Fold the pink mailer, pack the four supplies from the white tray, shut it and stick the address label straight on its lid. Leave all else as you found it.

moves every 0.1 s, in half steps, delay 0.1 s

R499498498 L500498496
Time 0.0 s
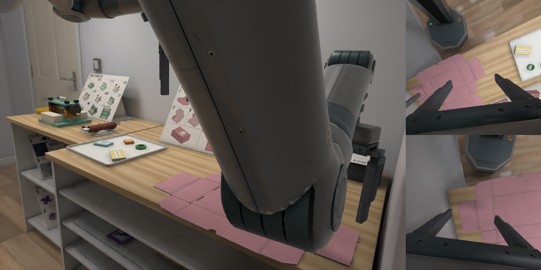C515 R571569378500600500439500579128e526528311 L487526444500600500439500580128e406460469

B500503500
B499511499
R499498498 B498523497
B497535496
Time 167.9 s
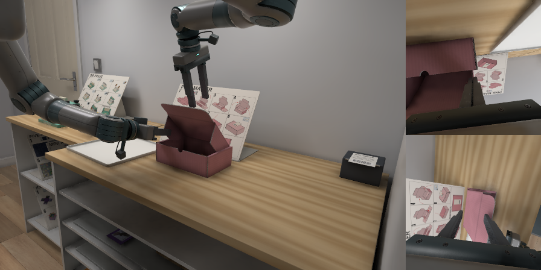C515 R502535483519595527445533423064e536468394 L474567505556522580418502556002e360534481

R479536466528500480500
R478546464531500478500
R481556469528500480500
R487560480521500484500 L499500498
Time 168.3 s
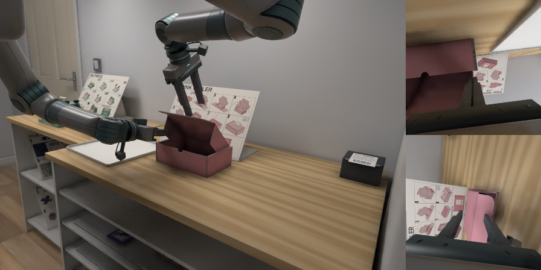C515 R499543478531585543450553431063e536477388 L474567504556521580418502557002e359534481

R493560492517500489500
R500554500513500491500
R505546504510500492500
R505532504506500494500
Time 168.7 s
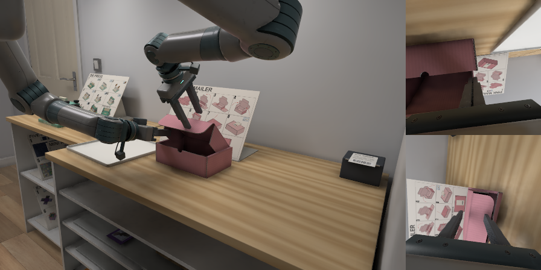C515 R499551478535580549453561436063e534485385 L474567504556522580418502557002e359534481

R501516502
R496492493496500502500
R491472489492500507500
R493458488489500509500e512460509
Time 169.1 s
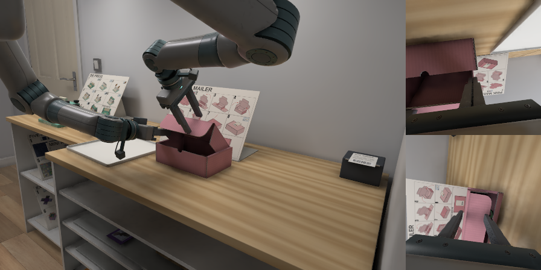C515 R498550477535580548453559435064e534485385 L474567504556523579418503557002e359534482

R495458491490500508500 L500502500498500501524
R497470495493500504500
R497484499496500502500 L499500498
hold
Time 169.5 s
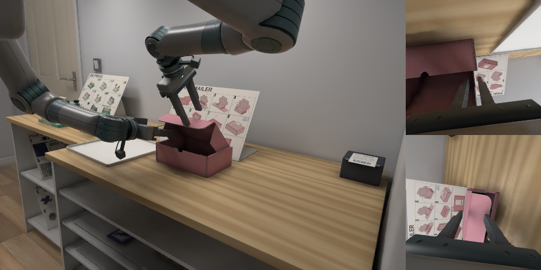C515 R498545476532584544451555432064e536480387 L474568504556524579418503557026e359534482

L493494492
L473486460
R499498498 L447476429498498501505e469514481
L421468427491500505500e445506491
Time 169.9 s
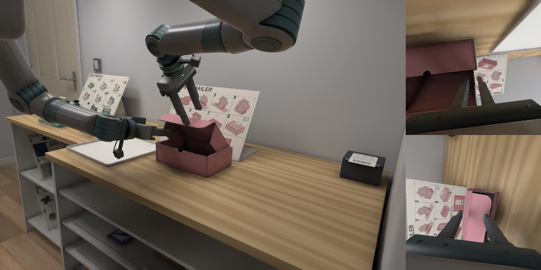C515 R498545477532584544451554432064e536479387 L469565497556525579418503557031e357535480

L405464456482500510508e428488515
L404466507473502517500e419462547
L415472549464502522508e426440573
L453478576460504527500e459428587
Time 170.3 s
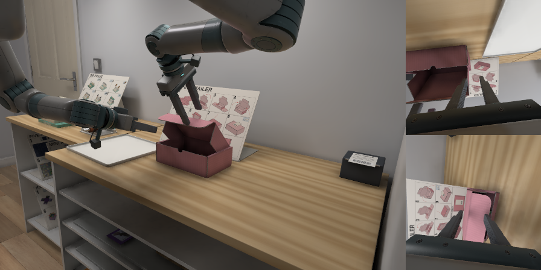C515 R498545476532584544451555432063e536480387 L456561497554539575418503557046e344530485

L496482589457504526509e497426591
L537484592457504526500e538430586
L559486591457504526508e563432582
L569486592457504526500e578430576
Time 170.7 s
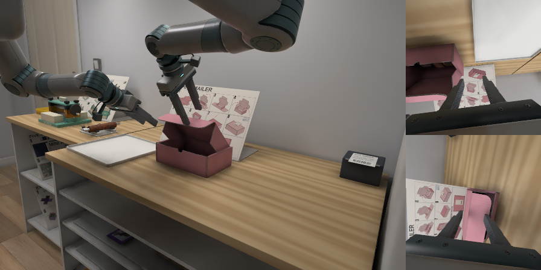C515 R498545477532584544451554432064e536480387 L458559512548563561419505558063e347519500

L573486590457504526509e588430568
L575488587455504527500e596430559
L579490577455504527509
L591500557456504524500
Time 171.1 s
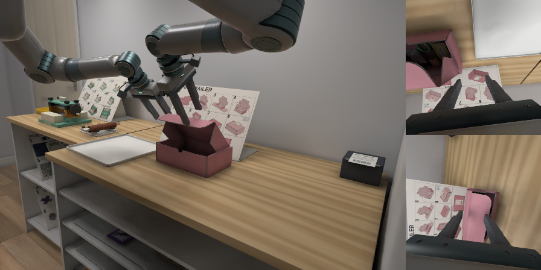C515 R498545477532584544451554432064e536479387 L471558528537583542419506559081e362508510

L605510529458504523508
L615528489463504520500
L619538459468504517506
L619546439473504517500
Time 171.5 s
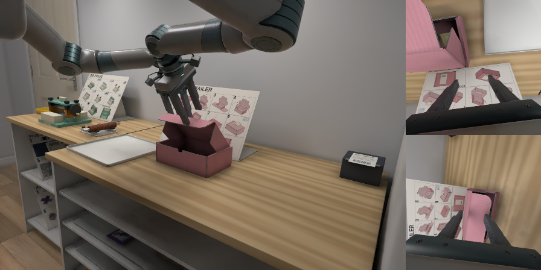C515 R498545477532584544451554432064e536479387 L489562529526594521420509559095e387502509

L616548434476502515507
L609548433478502514500
L604546436481502511500
L579534449486502508500
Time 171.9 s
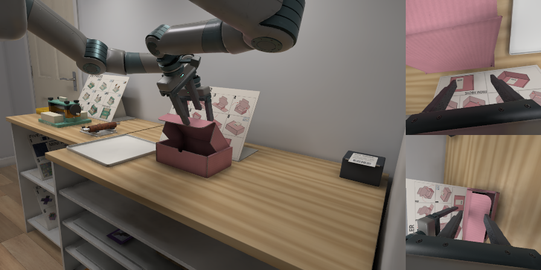C515 R498545477532584544451555432064e536480387 L508570519518598507420510559102e412498497

L544520469
hold
L498502496500500500500
hold
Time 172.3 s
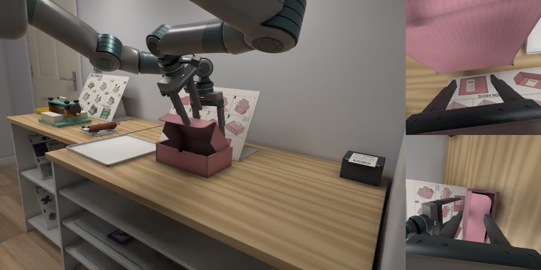C515 R498545476532584544451555432064e536480387 L514572515516599504420511559102e421496492

hold
hold
hold
hold
hold
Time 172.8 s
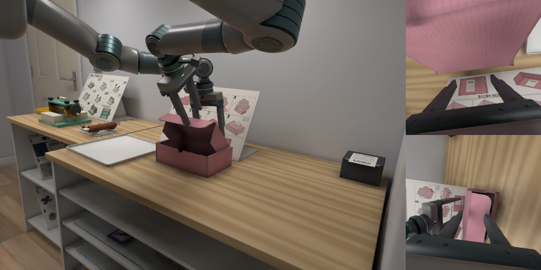C515 R498545476532584544451555432064e536479387 L514573515516599504420511559102e421496491

R496498502 L495498498
hold
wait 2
L497500499
L494520494
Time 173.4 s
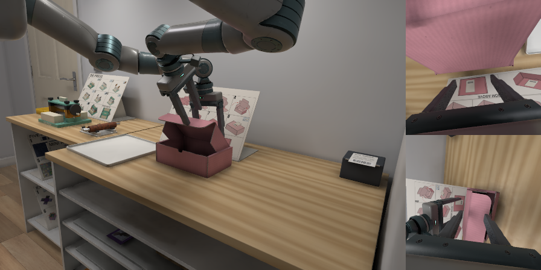C515 R498545477532584544451554432064e536479387 L514573515516599504420511559102e421496492

L491540487
L486548478e498518488
R500502500 L485538476
R500514500504500498500 L489520483
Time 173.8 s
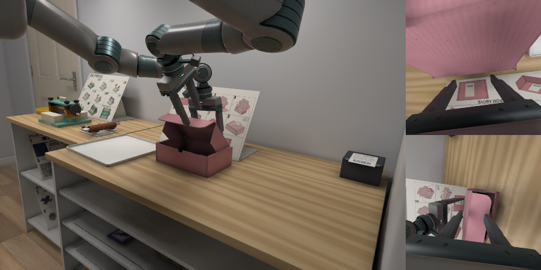C515 R498545477532584544451554432064e536479387 L513579513516599504420511559102e420499490

R501528502507500496500 L491508491
R503538505510500492500
R506542511513500491497
R509538513515500490500 L496500497500500500500
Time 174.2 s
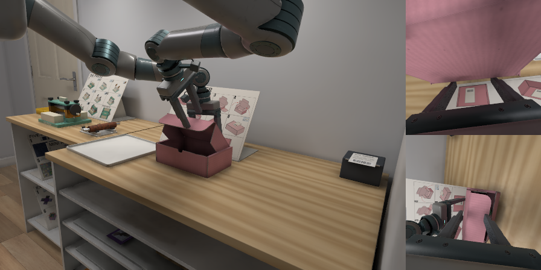C515 R498549477534582547452558434064e534484386 L512581512516599504420510559102e419500490

R511534517517500489496
R513530520517500489500
R514530522515500490486
R512530518513500491500
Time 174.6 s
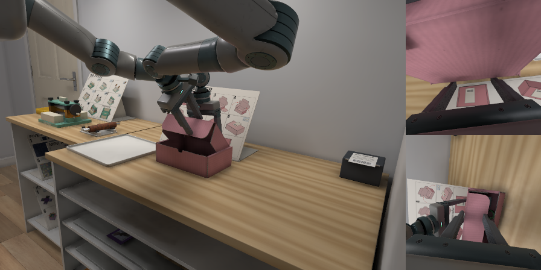C515 R500555480538575554456566439044e532489384 L512581512516599504420510559102e419500490

R509532513511500491495
R503534505510502492500
R499534498508502493497e487524498
R493534492
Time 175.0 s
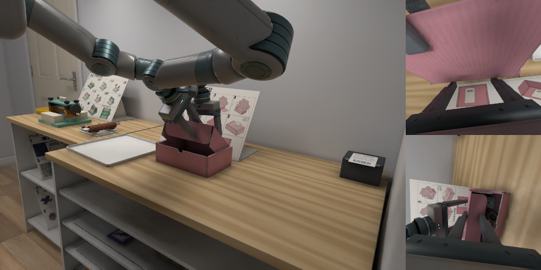C515 R502560482542570558459572444036e530494383 L512581512516599504420510559102e419500490

R491532489502500499497
R491530487
R491526487496500502497
R491522487495500503500
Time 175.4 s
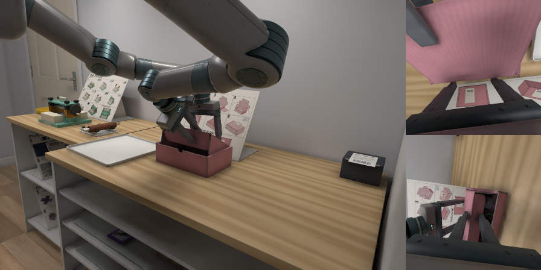C515 R500565480543568559460573445033e529497382 L512581512516599504420510559102e419500490

R491516487494500506500
R491514487492500507500
R491512487492500507500
R492508490
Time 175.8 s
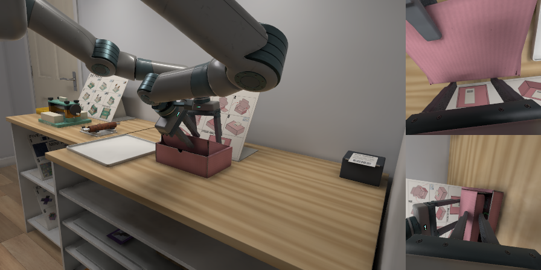C515 R499568478541571557458570442033e529497382 L512581512516599504420510559102e419500490

R494506494493500504507
R492508490485500510500
R491510487474500519514
R485514481465500524500
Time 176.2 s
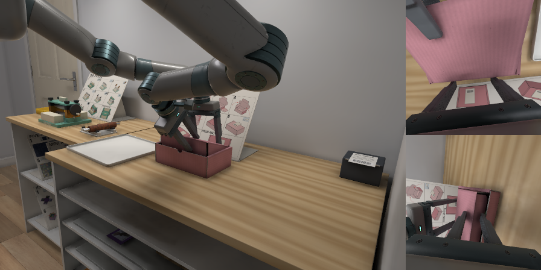C515 R498569477538576553456565439053e530496383 L512581512516599504420510559102e419500490

R482520476460500527513
R482520476459500529500
R482516480463500527500e503468530
R486520483470500521500
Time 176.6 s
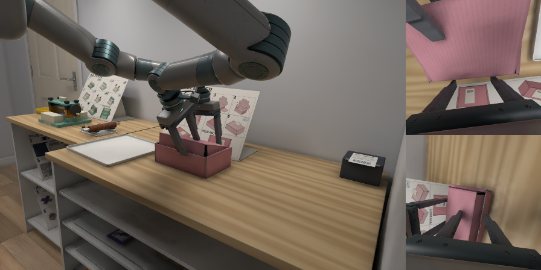C515 R496572474525590535447543427067e531490386 L512581512516599504420510559102e419500490

R489524488482500512500
R493526492
R495524496
R496518497
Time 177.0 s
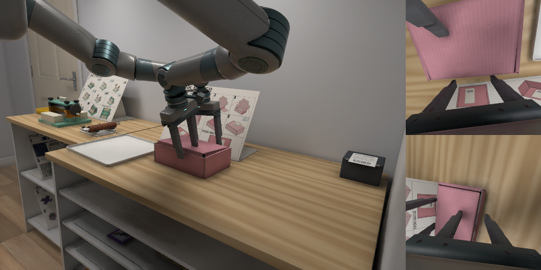C515 R495576472518595525444531423067e530490388 L512581512516599504420510559102e419500490

hold
hold
hold
hold
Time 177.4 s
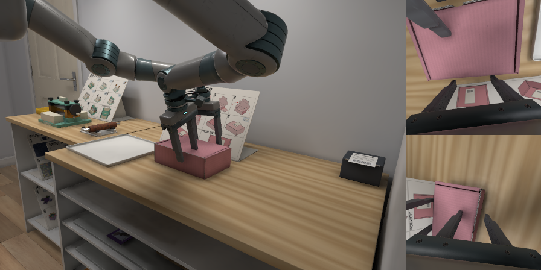C515 R495578472518595525444531423067e530491388 L512581512516599504420510559102e419500490

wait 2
R501464497 L502462504
R510432497502500499491 L501430511499500503464
R546418493508502493500 L486410512496502509500
R583434484513504486491 L465416508493502520460
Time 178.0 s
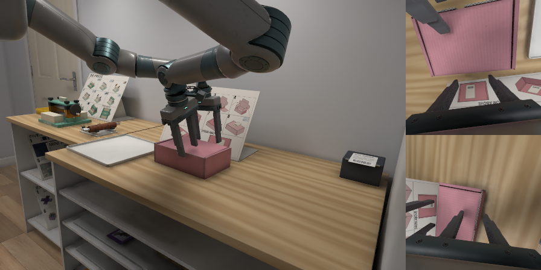C515 R497570472519594527445533423058e532487387 L512573513514599503420510559066e419497493

R615454477517506481500 L444432501488504527460
R630466474519506480493e544470423 L439448497487504530500
R636474473521506479500e540474419 L450468496490504524500
R634478474521506479496 L471482498494502515500
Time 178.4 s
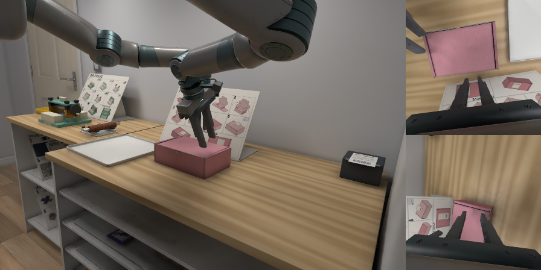C515 R517564468530589535446546429043e540482374 L504563514500600497420501560026e420491496

R634482474520506478500
R634486474520506478500
R636492473520506478500
R638496472519506480500
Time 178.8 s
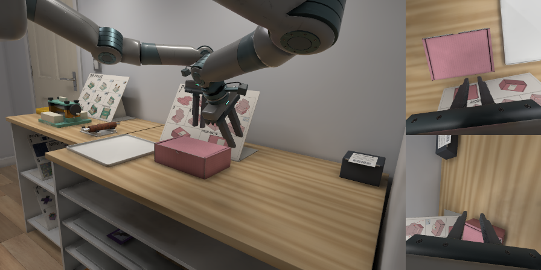C515 R540562464542580543450560437039e544480361 L502563513497600496420500561026e421490495

R637498475519504480500e510498435
R637500475519504480500e507498442
R634500474519504480500
R636500473519504480500
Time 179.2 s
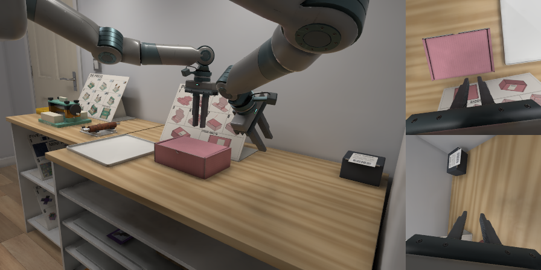C515 R563562459551570550456571445039e545480349 L502562513497600496420500561026e421490495

R636498473519506480500
R636498473519506480500
R634498474519506480500
R634498474519504480500e490526482
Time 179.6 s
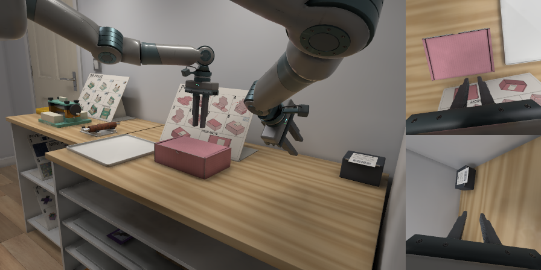C515 R586562455560559555463581454039e544483342 L502563513497600496420500561026e421490495

R636498473519504480500e489530492
R635498476521506479500e483540502
R634502481520506478500
R627508490520506478500
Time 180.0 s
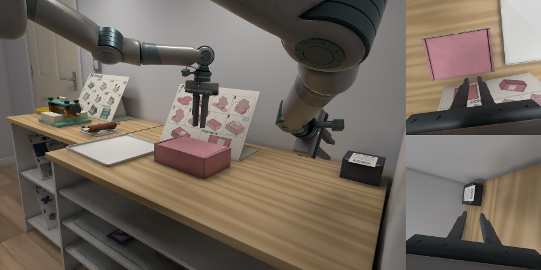C515 R610562451567545559471589465039e542488341 L502563513497600496420500561026e421490495

R601518501515504482500
R569526514513504486500
R548528524510504490500
R537530530510504490500e449562594 L495498498
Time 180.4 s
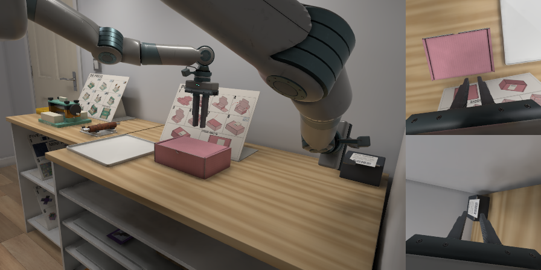C515 R625566452572534561479594472039e536499349 L502563513497600496420500561026e421490496

R527526524
R513518516
R501506506
R496498502502502499500
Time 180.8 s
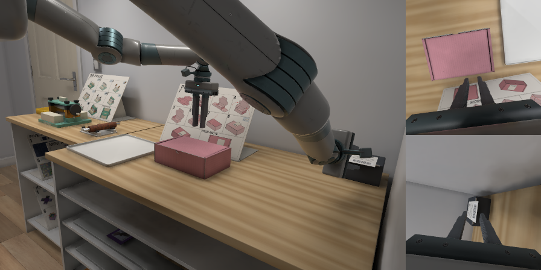C515 R629570455573530561481595475039e531505359 L502563513497600496420500561026e421490496

hold
hold
hold
hold
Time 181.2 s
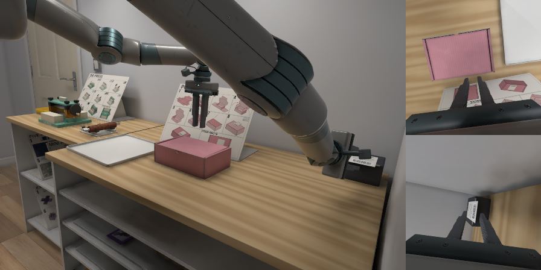C515 R629570455574530561481595476039e531505359 L502563513497600496420500561026e421490496

hold
R495492498
R492490498
R490488499
hold
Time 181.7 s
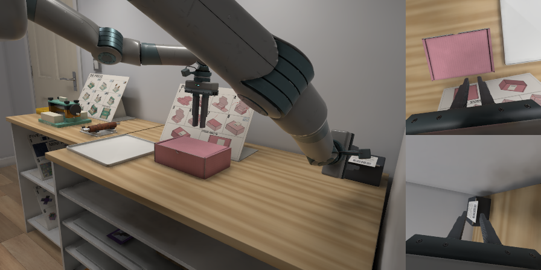C515 R629570455574530561481595476039e531505359 L502563513497600496420500561026e421490496

hold
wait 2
R495494498 L497498499
R497494490 L500498496 B500499502
R499494478500502500500 L506498490499502498500 B500498506
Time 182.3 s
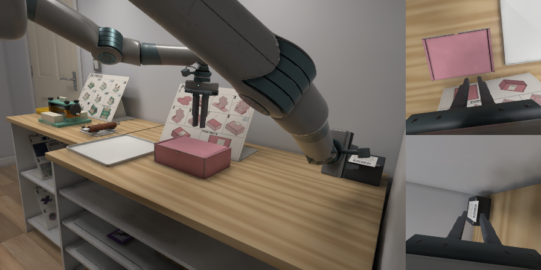C515 R629570455574530561481595476039e532505358 L502563513497600496420500560026e421490495

R502494462500506500500 L514498483500504500500 B501497511
R506494449500508500500 L521498477500508500500 B501495515
R509494438500508500500 L527498474500508500500 B502494518
R512496427500510500500 L529498470500510500500 B502493520
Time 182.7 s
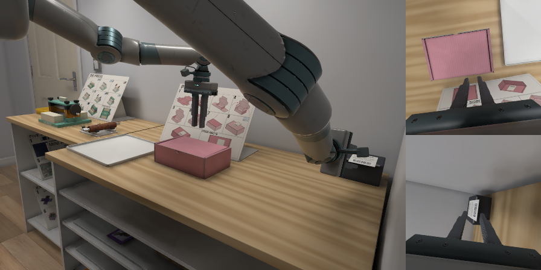C515 R628569456573530561481595476039e535504357 L502563514496600496420500560026e422489493

R512496423500510500500 L533496468501510497500 B502493521
R510496423500510500500 L531498469502510499500 B501493520
R509494429499508498500 L528496468502510499500 B501494519
R508494436499508498500 L524496473500508500500 B501495516
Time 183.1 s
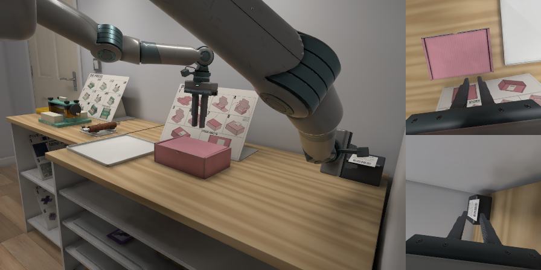C515 R628570456573530561481595476039e540503354 L502563514497600496420500560026e423488489

R505494451502506499500 L520496478500506500500 B501497512
R503494469 L513498486 B501498508
R500496484500502500500
L498498496
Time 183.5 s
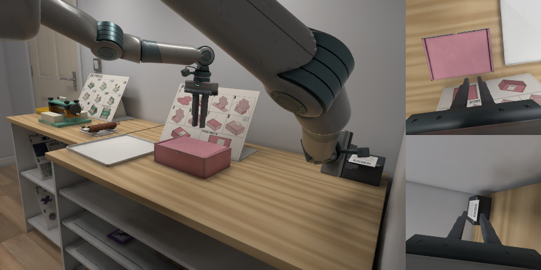C515 R628569456573530561481595476039e542503352 L502563514496600496420500560026e424486487

hold
hold
hold
R500498500
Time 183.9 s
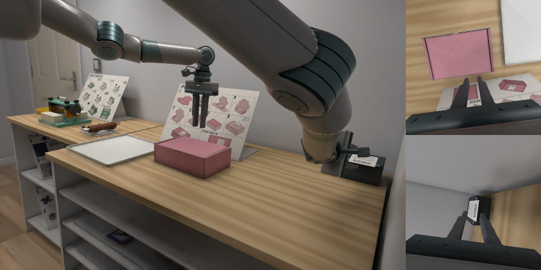C515 R628569456573530561481595476039e542502352 L502563514497600496420500560026e424487487

R513504511
R529510523502498499500
R535514531
R533516527
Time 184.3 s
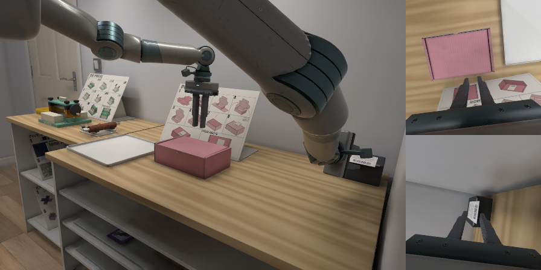C515 R633571459573529562482595476039e540505359 L502563514497600496420499560026e424487487

R520510519
hold
hold
R495494496500502500461
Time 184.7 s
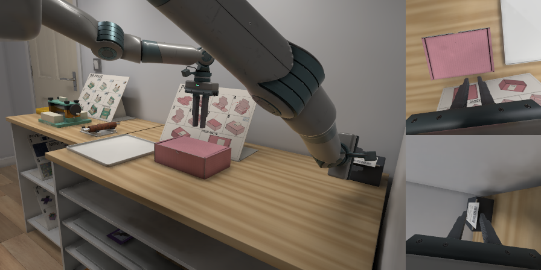C515 R636573461573529562482595476039e538506366 L502563514497600496420500560026e424487487

hold
hold
hold
R495492498
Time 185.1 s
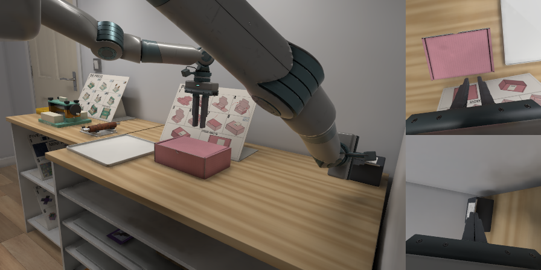C515 R636573461573529561482595476000e538506366 L502563514497600496420500560026e424487487

R495484498
R495472498500500500500
R494460497
R492454493
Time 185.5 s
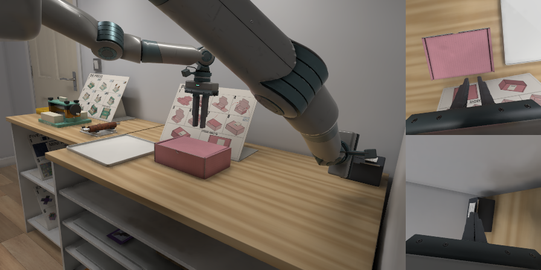C515 R636570461573529561482595476000e539505363 L502563514497600496420500560026e424487487

R486446487
R481440483
R477432474
R474430469
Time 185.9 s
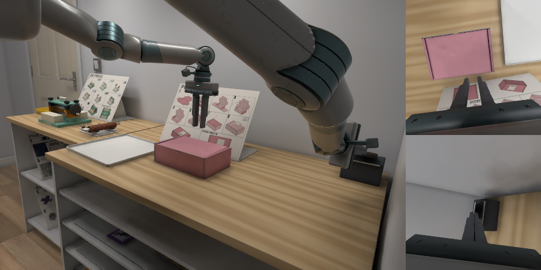C515 R634562458573529561482595476000e544499354 L502563514497600496420500560026e424487487

R479446475
hold
hold
hold
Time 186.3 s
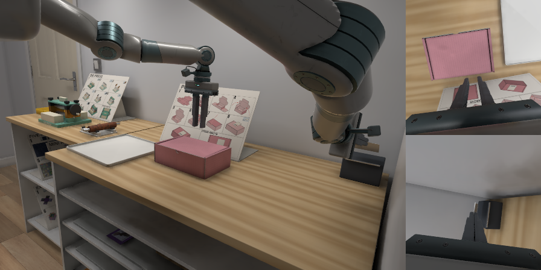C515 R632555455573529561482595476000e547494347 L502563514497600496420500560026e424487487

hold
hold
R496496497
hold
